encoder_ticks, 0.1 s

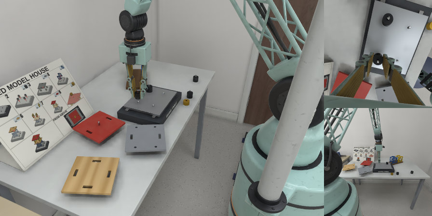R joints -4 38 117 -2 25 65, 703 37 114, 0 -1 -100, -87 -50 1, 30. Torso joints 110. Base. Camera -131 674 722, 60 -57 -55, -69 -73 1
2008,2482,3383,2026,2327,2790,30,110,0,0,2048

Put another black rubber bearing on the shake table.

2010,2489,3384,2042,2319,2774,0,111,0,0,2048
